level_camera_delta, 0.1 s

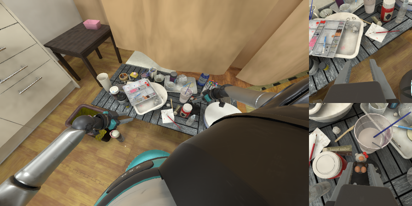R 296 616 421, -35 87 34, 73 3 69, 31. L -146 525 248, 49 72 49, 67 5 -74, 38. Head -27 57. Camera 748, 0 84 54, 100 0 0

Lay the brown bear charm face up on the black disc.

R504515500500503499492 L500500500
